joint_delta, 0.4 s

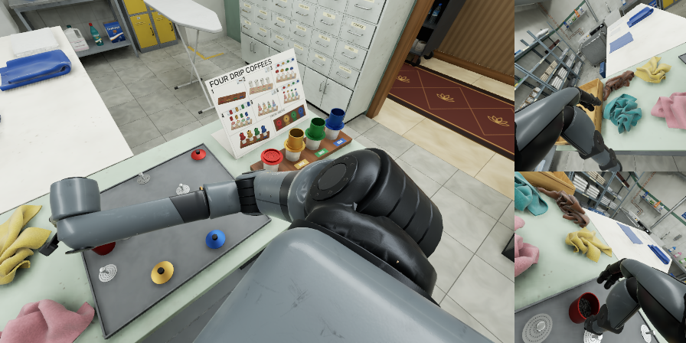R joints 37 21 -50 93 17 -71 44, 604 16 103, 0 0 -100, 95 30 0, 65, tips 17 6 123, 27 88 125, 6 88 124, -13 40 67. L joints -13 64 41 131 67 -94 28, 430 467 363, 0 0 -100, -98 -19 1, 96, tips 17 13 122, 29 -106 123, 6 -107 125, -18 -107 121. Torso joints 769. Base. Head -52 50. Camera 98 -59 659, 39 -50 -77, -79 -62 0

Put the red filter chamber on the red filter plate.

R496495495487491517502501t500500500i500499500m500500500r500500499 L500500500499500500499500 B500500500
